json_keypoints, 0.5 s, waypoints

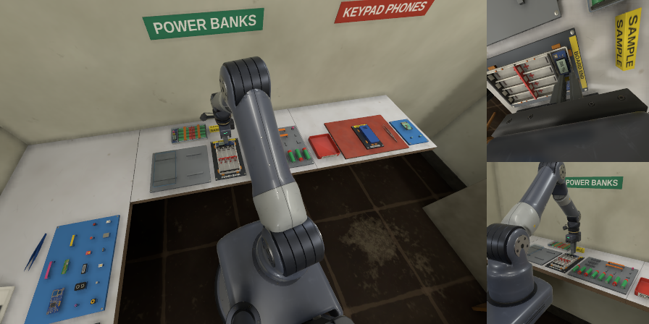R 605 28 826, 0 0 -100, 99 -11 0, 10. Base. Camera 9 132 1525, 53 -17 -83, -31 -95 0
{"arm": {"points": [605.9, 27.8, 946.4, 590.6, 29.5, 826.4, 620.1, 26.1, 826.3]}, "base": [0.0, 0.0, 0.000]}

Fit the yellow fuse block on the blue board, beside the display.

{"arm": {"points": [605.1, 26.4, 941.6, 594.6, 27.6, 821.6, 614.5, 25.3, 821.5]}, "base": [-0.1, -0.1, 0.000]}
